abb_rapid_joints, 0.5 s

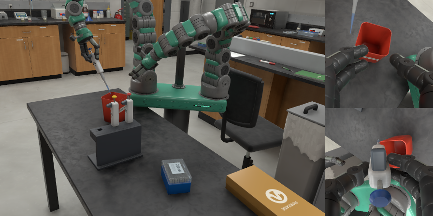R joints 56 1 6 25 13 31 62, 321 -431 347, 21 45 -87, -41 -77 -49, 19, tips 0 -18 144, 12 19 146, -12 19 146. L joints -49 2 28 28 -13 15 34, 328 -230 285, -28 -67 -69, -96 21 19, 29, tips 0 24 145, 12 -22 146, -12 -23 146. Camera 1640 -32 678, -92 -4 -40, -6 100 5
T_ROB_R: MoveAbsJ [56.1,0.6,6.0,25.2,13.5,30.9,61.6], vmax, fine, tool0;
T_ROB_R: g_MoveTo 19.5;
T_ROB_R: Set_thumb [0.0,-18.0,144.4];
T_ROB_R: Set_index [11.5,18.5,146.1];
T_ROB_R: Set_middle [-11.5,18.5,146.1];
T_ROB_L: MoveAbsJ [-49.4,2.4,27.7,27.7,-12.8,15.2,33.7], vmax, fine, tool0;
T_ROB_L: g_MoveTo 29.3;
T_ROB_L: Set_thumb [0.0,23.9,145.4];
T_ROB_L: Set_index [11.5,-22.5,146.4];
T_ROB_L: Set_middle [-11.5,-22.5,146.4];

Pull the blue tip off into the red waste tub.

T_ROB_R: MoveAbsJ [65.0,1.1,11.6,25.1,3.2,33.2,51.0], vmax, fine, tool0;
T_ROB_R: g_MoveTo 4.5;
T_ROB_R: Set_thumb [0.0,10.6,129.1];
T_ROB_R: Set_index [11.5,-6.3,135.2];
T_ROB_R: Set_middle [-11.5,-6.3,135.2];
T_ROB_L: MoveAbsJ [-53.1,4.6,31.0,29.0,-9.4,10.4,11.9], vmax, fine, tool0;
T_ROB_L: g_MoveTo 29.8;
T_ROB_L: Set_thumb [0.0,24.2,145.5];
T_ROB_L: Set_index [11.5,-23.5,147.0];
T_ROB_L: Set_middle [-11.5,-23.5,147.0];
